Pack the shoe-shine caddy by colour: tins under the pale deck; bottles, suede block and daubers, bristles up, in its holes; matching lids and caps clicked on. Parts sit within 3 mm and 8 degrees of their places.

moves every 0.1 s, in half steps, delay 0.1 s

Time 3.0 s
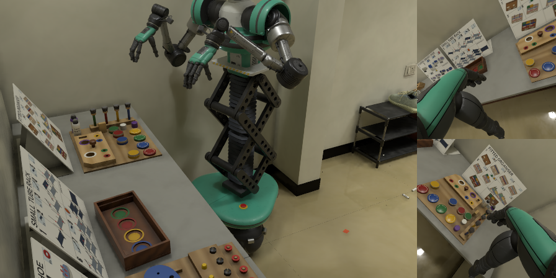C529 R429636700500600499425500434096t515488623i521606624m504606625r487607622l472604602e456653768 L491632607500600499576501565096t515512623i521394624m504394625r487393622l472396602e582629616

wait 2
Ri501500500r500489501l500498501
Ri502500500m501500500r500458494l502476507
Rm502500500r502436467l506446496
Rm502500500r503447447l507438468
Ri501500500r502476454l504461454
Rr501496475l502487462
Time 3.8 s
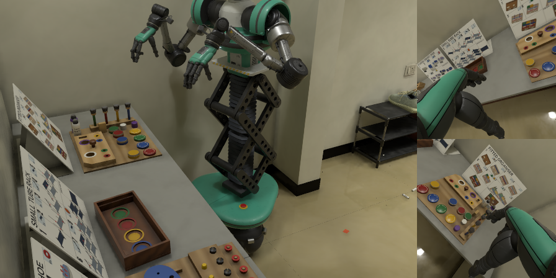C529 R429636700500600499425500434096t515488623i523606624m506606625r489543592l477552599e456653768 L491632607500600499576501565096t515512623i521394624m504394625r487393622l472396602e582629616

Rl500501484
Rr500500497l501500495
R500506500 L500506500e497508500
R500520500l500500498e493514507 L500520500e493526502
R500532500r500500499l500500499e489526509 L500532500e490544502
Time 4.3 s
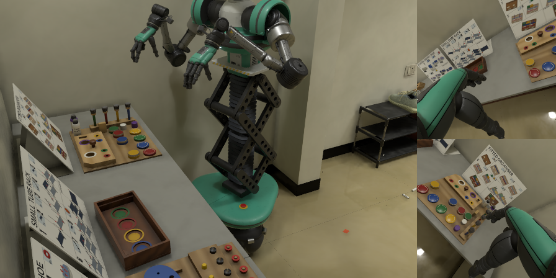C529 R429636700500600499425499434096t515488623i524605624m506606625r490540567l479539561e456654768 L491632607500600499576501565096t515512623i521394624m504394625r487393622l472396602e582629616

R500530500l500500499e486526506 L500530500e489544501
Re488514505 Le492528500
L500500500
hold
hold
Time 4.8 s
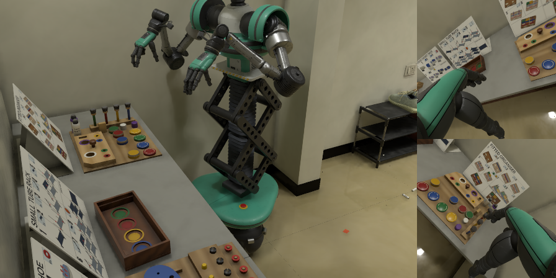C529 R429641700500600499425500434096t515488623i524605624m506606625r490540566l478539560e454658770 L491638607500600499576501565096t515512623i521394624m504394625r487393622l472396602e580637616

hold
hold
R501510474500496500500t500504501i500493501m500496500e485486508
R504520447500492500500t500510501i500487501m500490500e469472510
R507534417500486500500t500511501i500486501m500488500e467472495
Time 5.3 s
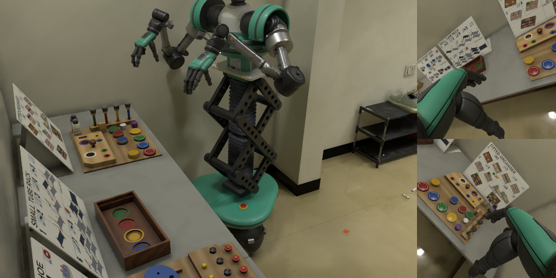C529 R429641700500600499425500434096t515488623i524605624m506606625r490540566l478539560e453657771 L491638607500600499576501565096t515512623i521394624m504394625r487393622l472396602e580637616

R509544400500484500500t500512500i500489500m500488500e481488467
R510552390500482500500t500505500i500496500m500490500
R511554389497482500500t500506500i500497500m500495500
R510554390497482500500i500499500m500499500
R511556392497482500500t500510500i500496500m500498500r500500499l500500499
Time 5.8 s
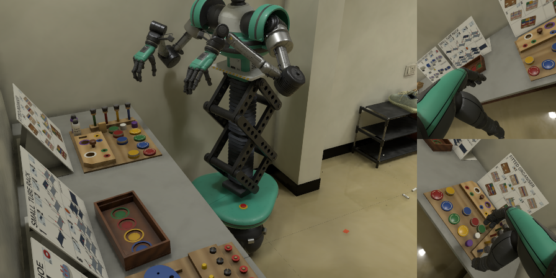C529 R432653675501600500435501424072t515502624i524589626m506589625r490540566l478539560e449654762 L491638607500600499576501565096t515512623i521394624m504394625r487393622l472396602e580637616

R510556393499482501500t500502500i500499500r500501500l501500500
R510558393499480501500t500507500i500497500m500495500r500500499l501500499
R510558393496482502500t500497500i500501500m500499500r500500501l501500500
R510560393496482502500
R511562395497482500500i500502500
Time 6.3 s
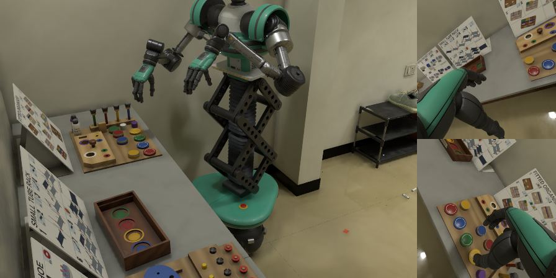C529 R434667648501600500448501415061t515510624i524585626m506586625r490540565l479539559e451654746 L491638607500600499576501565096t515512623i521394624m504394625r487393622l472396602e580637616

R511562395499482501500e501474433
R510562396496482502500e502468432
R506560401496484502500e513468428
R508554413497486500500
R508544434499490501500
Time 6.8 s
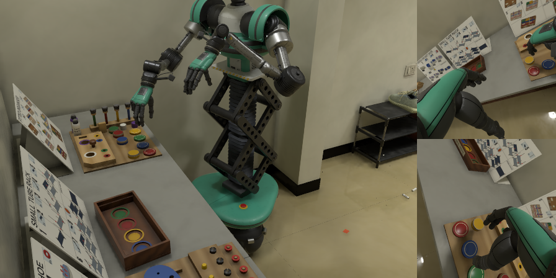C529 R437682622500600500462500408066t515506624i524587626m506587625r490540566l479539559e454648728 L491638607500600499576501565096t515512623i521394624m504394625r488393622l472396602e580637616

R507526463
R502510486496498502500
hold
hold
hold
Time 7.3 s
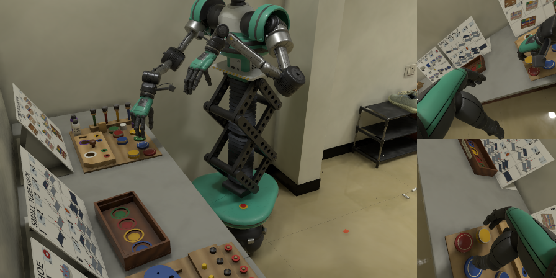C529 R438688613500600499466499406066t515506624i524587626m506587625r490540566l479539559e457645721 L491638607500600499576501565096t515512623i521394624m504394625r487393622l472396602e580637616

R503518497500496500500
R505538494500490500500
R507562493500486500500
R508570491500484500500e511496485
R508566491500486500500e503488484
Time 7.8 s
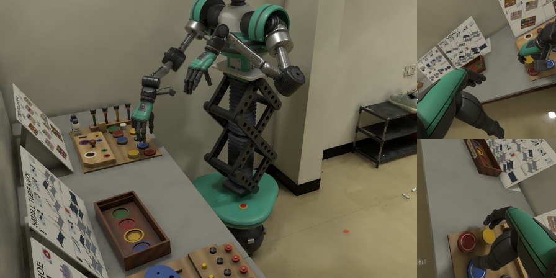C529 R438695612500600499471499404066t515506624i524587626m506587625r490540566l479539559e459645720 L491638607500600499576501565096t515512623i521394624m504394625r487393622l472396602e580637616

R504550493499490501500e499484486
R501528496497494500500e497490492
R500510497e497492494
R499512499e498494493
R500520500500500500500e502494491
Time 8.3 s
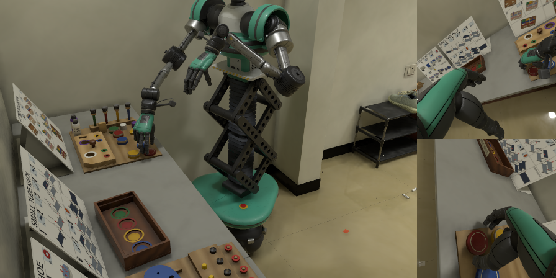C529 R440706610500600499479499402066t515506624i524587626m506587625r490540566l479539559e459642717 L491638607500600499576501565096t515512623i521394624m504394625r487393622l472396602e580637616

R500524500e504494490
R500516500e501496493
hold
R499502501
hold
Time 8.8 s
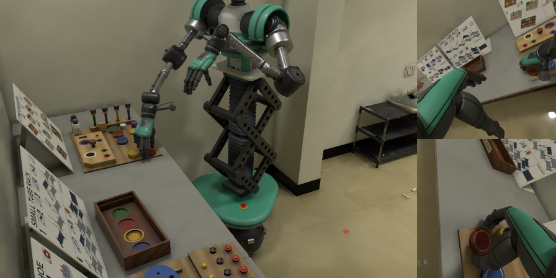C529 R440711610500600499479499402066t515506624i524587626m506587625r490540566l479539559e460641715 L491638607500600499576501565096t515512623i521394624m504394625r487393622l472396602e580637616

hold
hold
R501502499
R501506501
R501510501
R500500500m501501500
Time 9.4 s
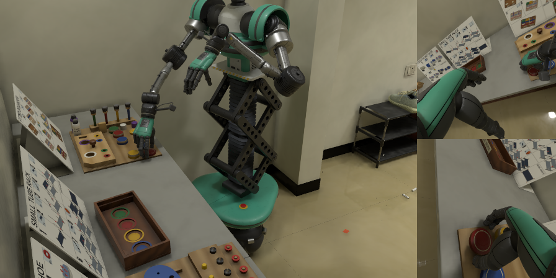C529 R440711610500600499479499402066t515506624i524587626m506586625r490540566l479539559e460641715 L491638607500600499576501565096t515512623i521394624m504394625r487393622l472396602e580637616

Rt500501500
Rm501501500
hold
Rm500501500
hold
hold
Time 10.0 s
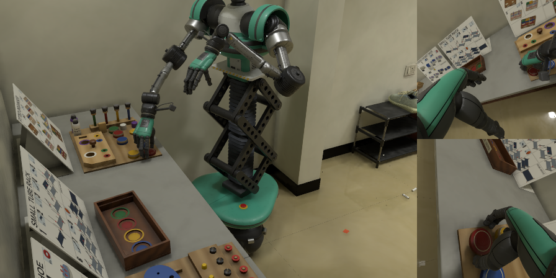C529 R440711610500600499479499402066t515506624i524587626m507587625r490540566l479539559e460641714 L491638607500600499576501565096t515512623i521394624m504394625r487393622l472396602e580637616

R500500503
R502502504t500502500i500499500m500498500
Rt500506500i500496500m500495500
R503504503
Ri500496500m500495500
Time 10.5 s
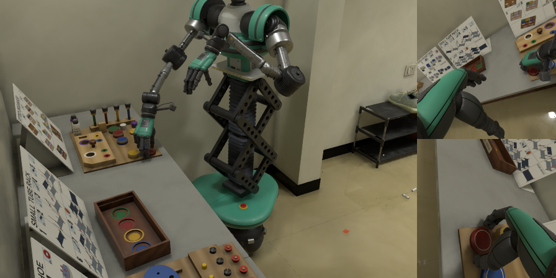C529 R440711610500600499480499402062t515508624i524585626m507585625r490540566l479539559e460641715 L491638607500600499576501565096t515512623i521394624m504394625r487393622l472396602e580637616

Rt501505500i500496500m500495500
Rt501505500i500495500m500495500
Ri500495500m500495500
Rt501505500i500500499m500495500
Rt501505500i500501500m500495500
R499504501m500499500
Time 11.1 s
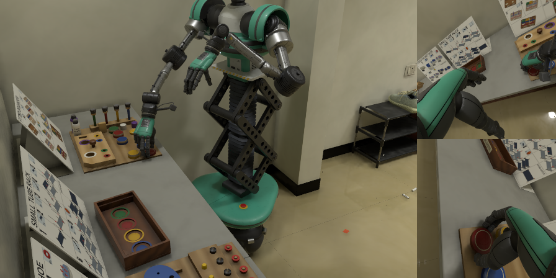C529 R440711610500600499480499402053t514511624i524580626m507577625r490540566l479539559e460641715 L491638607500600499576501565096t515512623i521394624m504394625r487393622l472396602e580637616

Ri500497500m500499500r500500499
Rt501509500i500494500m499497500r500500497l500500498
R499502501t501511499i500494499m499496499
R497490503500502500500r500500497l501500497
R493474505t500511499i499495499m500493498r500500497e478496515
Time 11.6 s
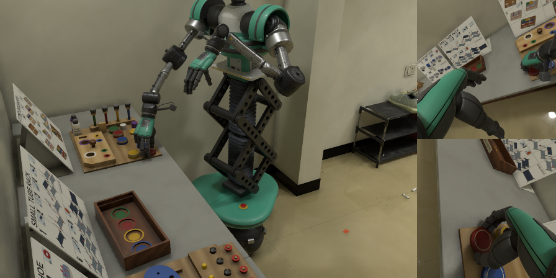C529 R440711611500600499480499402049t515513624i524578625m506577625r490540564l479539558e460641715 L491638607500600499576501565096t515512623i521394624m504394625r487393622l472396602e580637616

R484458515500508500500r500500497l501501497
R470452530500514500500r500500497
R452456548500522500500
R435466563500530500500i500495500m500494499r500501497l500500498
R425476575500534500500
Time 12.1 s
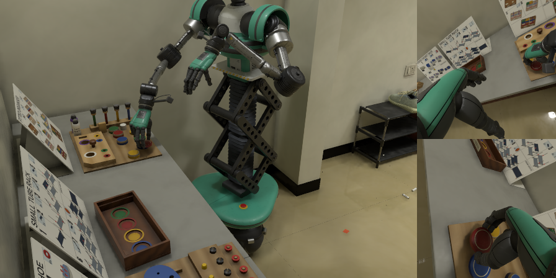C529 R434702616499600499471499404048t515514624i523578625m506576625r490540560l479540554e452642724 L491638607500600500576501565096t515512623i521394624m504394625r487393622l472396602e580637616

R421480579500536500500
R419482581501536499500r500501498l500501498
R419486581501538499500
R419490581500538500500e476496556
R419494581500538500500t500510499r499501499l500501499
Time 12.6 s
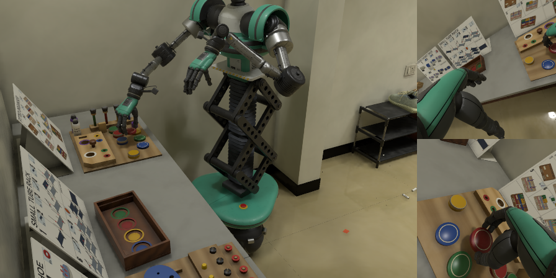C529 R414697635500600499442499418048t515514624i524577625m506576625r491541557l479541552e444644740 L491638607500600500576501565096t515512623i521394624m504394625r487393622l472396602e580637616

R429498570500532500500
R445504555500524500500
R468504533501514501500
hold
hold
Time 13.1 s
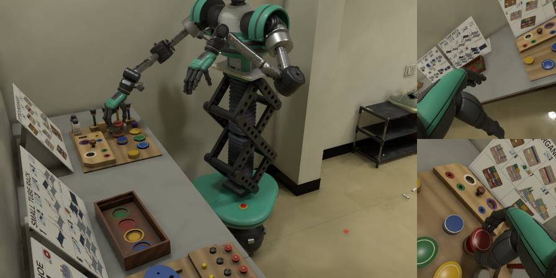C529 R399697651499600499424499435048t514514624i524577625m506576625r490542556l478542551e441644750 L491638607500600499576501565096t515512623i521394624m504394625r487393622l472396602e580637616

R500500500
hold
R500510500t500512499m500493499r500501500
R500536500
R500556500
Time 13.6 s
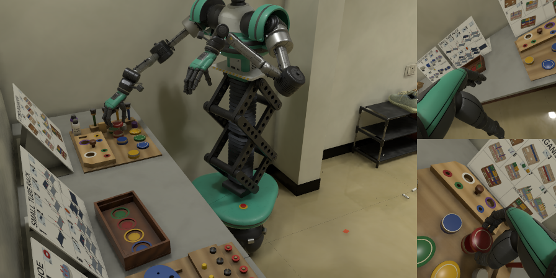C529 R398697651499600499424499435048t514514624i524577625m506576625r490542556l478542551e441644750 L491638607500600499576501565096t515512623i521394624m504394625r487393622l472396602e580637616

R500548500i499495499
R500530500
R500518500
R501514501t500507499i500497500m500496499
Rt500501500i500499500m500499500
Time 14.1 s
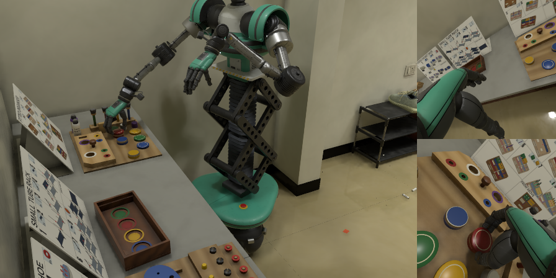C529 R398707651499600500424499435048t514514624i523577625m506576626r490543556l478542551e443646748 L491638607500600499576501565096t515512623i521394624m504394625r487393622l472396602e580637616

Rt500499500i500501500m500501500
Rt500499500i500502500m500502500
Rt500498500i500503500m500502500
Rt500498500i500503500m500503500
Rt500497500i500503500m500503500
Rt500499500m500505500r500499502l500499503
Rt501500500m500503500r500498506
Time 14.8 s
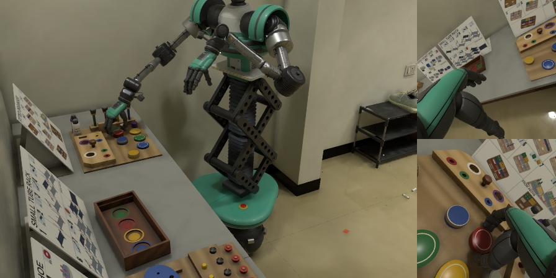C529 R398708651499600500424499435055t514510624i524581625m506580626r490543556l478542551e443647748 L491638607500600499576501565096t515512623i521394624m504394625r487393622l472396602e580637616

Rt501501500i500501500l501498506
R501492499r500499503l500499504
R504476498501500499500r500500502l500500503
R506466497t500505500i500495500m500495499r500500504l500499504
R504476498t500510500i500490500m500489499l501499503
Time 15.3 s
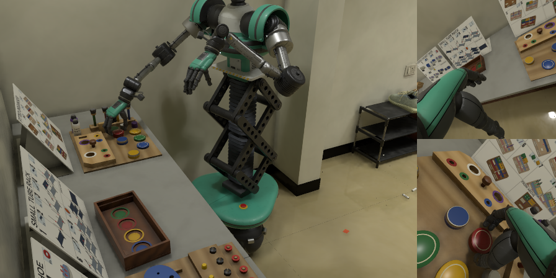C529 R399707651499600500424499435057t515510624i524583625m506583626r490540562l478540557e443646748 L491638607500600499576501565096t515512623i521394624m504394625r487393622l472396602e580637616

Rt500512500i500488500m500488500
Rt500504500i500499500m500499500
Rt500499500i500499500m500500501
Rt500502500i500498500m500498500
Rt500503500i500497500m500496500
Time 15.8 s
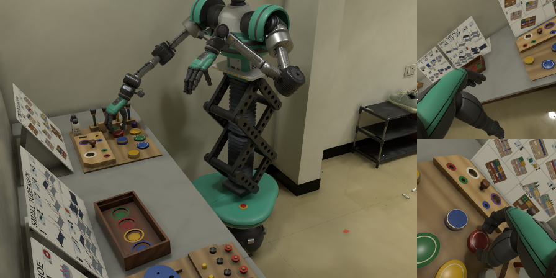C529 R399704651500600500424500435041t515519624i524575625m506575625r490540566l479539560e442646748 L491638607500600499576501565096t515512623i521394624m504394625r487393622l472396602e580637616

Rt500501500i500499500m500498500
Rt500501500i500499500m500499500
Rt500505499i500497500m500497499l500500499
R500502500t500501500i499500500m500499500l500501500
R501514501t500505499i500498499m500497499l500500499
R501524501t500499500i500501500m500501500l500500501
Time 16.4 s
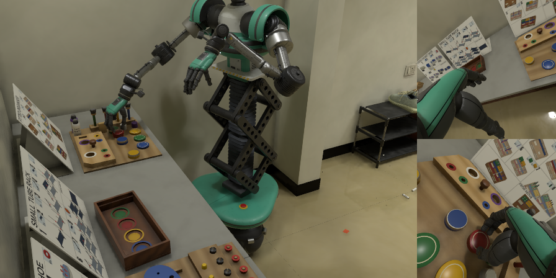C529 R399704651500600500424500435031t515524624i524570625m506569625r490540566l479539559e442646748 L491638607500600499576501565096t515512623i521394624m504394625r487393622l472396602e580637616

R501530501
R501528501
Rt501499501
Rt501504500i500501501m500500501l501500499
R500526503503500497500t501507499i500499500m500498500r500500498l501500497
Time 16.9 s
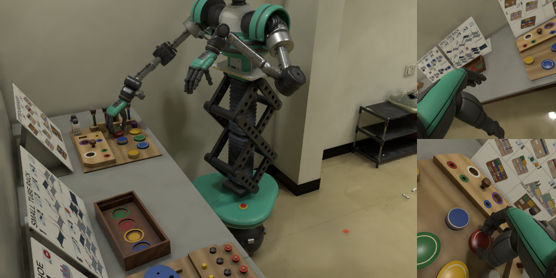C529 R399706650499600499424498435031t514523624i523568624m506569624r490541566l478539560e443646748 L492637607499600499576501565096t515512623i521394624m504394625r487393622l472396602e580637616

Rr500500497
R502526504
R502524504r500500498l500500498
R502510504t502503500i501503501m500502501l500500499
R502494504t501494500i501511501m500510501r500500501l500500501e492492506
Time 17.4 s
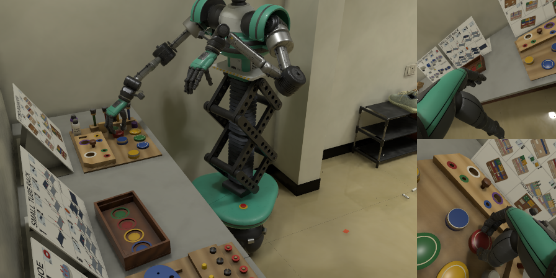C529 R399706650499600499424499435031t514522624i523568624m506568624r490540563l479539557e443646747 L492638607499600499576501565096t515512623i521394624m504394625r487393622l472396602e580637616

R500488503t501486501i501516501m500517501r500500502
R500490500t500484500i500517500m500517500l500500502
R501506501t500489500i500510500r500500502l500500502
R501522501i500504500m500504500r500500502
R501526501
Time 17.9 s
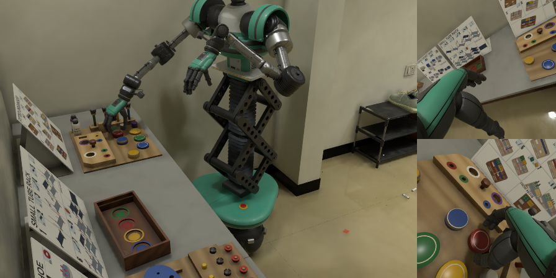C529 R399705651500600500424500435062t515509624i524586625m506586625r490540564l479539558e442645748 L491638607500600499576501565096t515512623i521394624m504394625r487393622l472396602e580637616

R500518500
hold
R500502500
Rt500503500i500498500m500498500
Rt500506500i500495500m500495500
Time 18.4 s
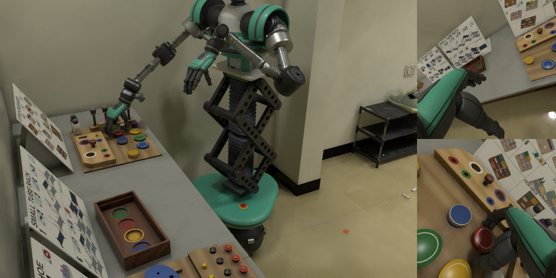C529 R399709651500600500424500435065t515507624i524587625m506587625r490540566l479539559e443646748 L491638607500600499576501565096t515512623i521394624m504394625r487393622l472396602e580637616

Ri500495500
Rt500505500i500495500m500495500
Rt500504500i500495500m500495500
Rt500504500i500495500m500495500
Rt500504500i500495500m500495500
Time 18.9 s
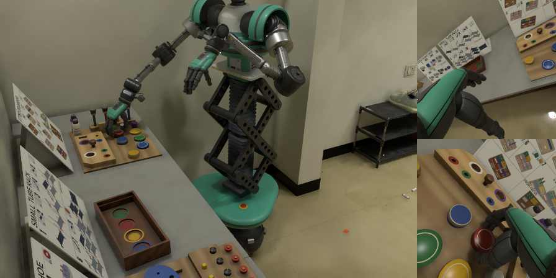C529 R399709651500600500424500435051t515514624i524580625m506580625r490540566l479539559e443646747 L491638607500600499576501565096t515512623i521394624m504394625r487393622l472396602e580637616

Rt500501500i500499500m500499500
Rt501509499i499497500m500497499r500500499l500500499
Rt501516498i499494499m500494498r500500497l501500497
R500498500t501518497i499492499m500492498
R500480500t501518497i499490499m500490498r500500497
R499458499r500500497l501501497
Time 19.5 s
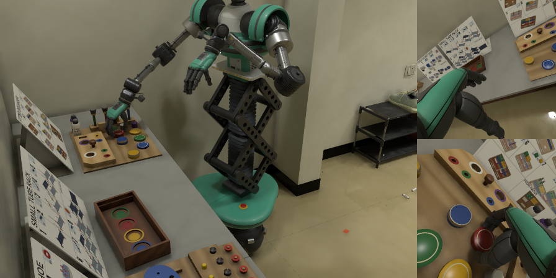C529 R399709651500600500424500435047t515516624i524578625m506578625r490540564l479539557e443646747 L491638607500600499576501565096t515512623i521394624m504394625r487393622l472396602e580637616

R491442495500494500500
R482442490500486500500r500500497
R472444483500476500500r500500497l500500498
R463448478500470500500
R465458476499470499500
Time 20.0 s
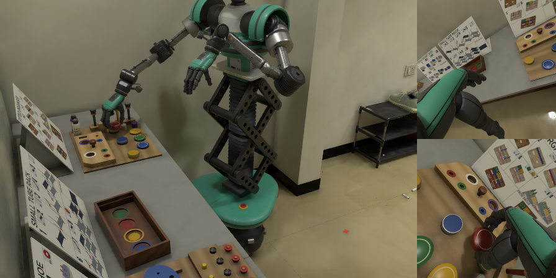C529 R396697649500600500430500429047t515516624i524578626m506578625r490540560l479540554e440642748 L491638607500600499576501565096t515512623i521394624m504394625r487393622l472396602e580637616

R469470480499476499500r500501498l500501498
R482482490500486500500
R494490495500494500500
R500498500t500518497r499501499l500501499
hold
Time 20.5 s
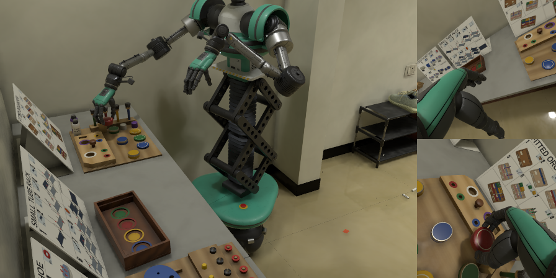C529 R390690645500600500443500418047t515516624i524578626m506578625r491541557l479541551e438637743 L491638607500600499576501565096t515512623i521394624m504394625r487393622l472396602e580637616

hold
Rr500502499
hold
B502502501
B506508503
B511515506
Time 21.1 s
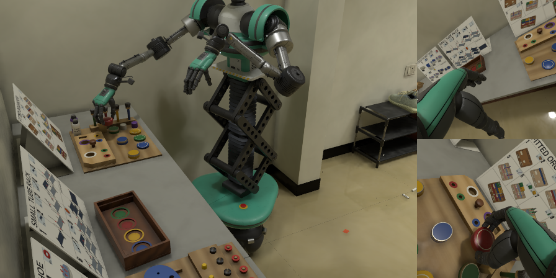C529 R390690645500600500443500418047t515516624i524577626m506578625r490543556l478542551e438637742 L491638607500600499576501565096t515512623i521394624m504394625r487393622l472396602e580637616

B516522508
B521529511
B526536513
B530541516
B533546517
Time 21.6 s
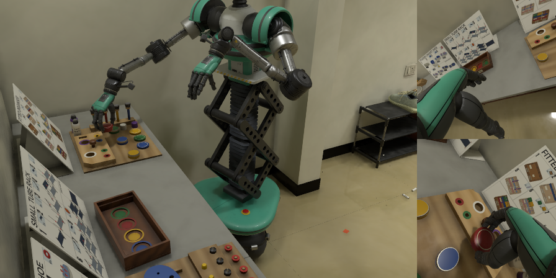C529 R394690626500600500446500416047t515516624i524577626m506578625r490543556l478542551e439637724 L496638591500600499574501568096t515512623i521394624m504394625r487393622l472396602e585637603

B536550519
B539554520
B541557522
B542559522
B543560523
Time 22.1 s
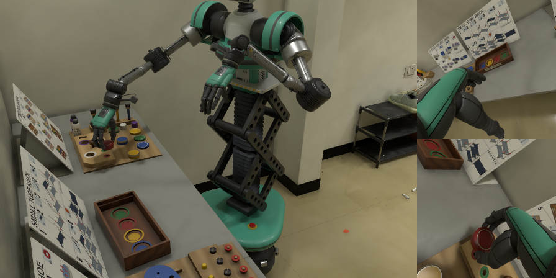C529 R403690590500600500451500413047t515516624i524577626m506578625r490543556l478542551e442637687 L507638561500600499570501572096t515512623i521394624m504394625r487393622l472396602e596637575

B543560523
B542560523
B541557522
B539555520
B537551519
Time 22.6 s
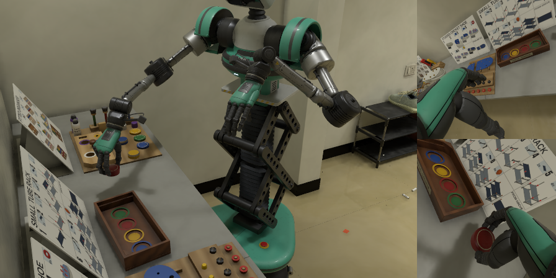C529 R420691538500600500459500409047t515516624i524577626m506578625r490543556l478542551e450637643 L526638518500600499563501578096t515512623i521394624m504394625r487393622l472396602e612637544

B534547518
B531541516
B526536513
B522530511
B517524509
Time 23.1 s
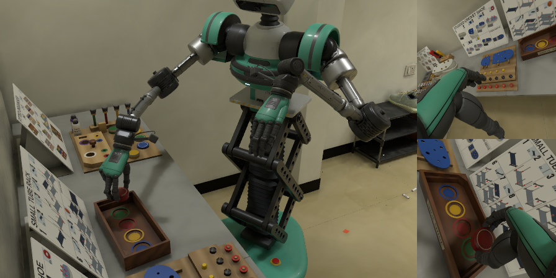C529 R434691503500600500464501407047t515516624i524577626m506578625r490543556l478542551e457637610 L541638490500600500558500581096t515512623i521394624m504394625r487393622l472396602e625637520

B512516507
B506509504
hold
hold
hold
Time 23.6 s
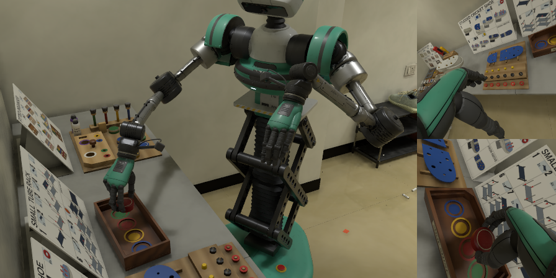C529 R439691492500600500466500406047t515516624i524577626m506578625r490543556l478542551e461637599 L547638481500600500557500582096t515512623i521394624m504394625r487393622l472396602e631637513

hold
Rt502518497
hold
R500498500
hold
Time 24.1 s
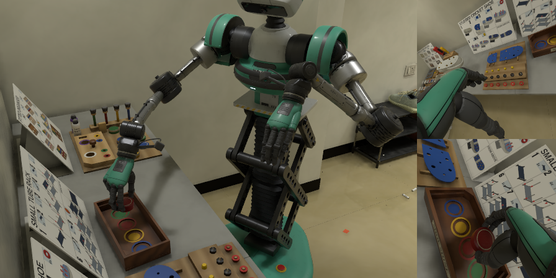C529 R439691492500600500466500406047t515516624i524577626m506578625r490543556l478542551e460637599 L547638481500600499557501582096t515512623i521394624m504394625r487393622l472396602e630637513

hold
hold
R499528507
R498558511499500501500
R498576511
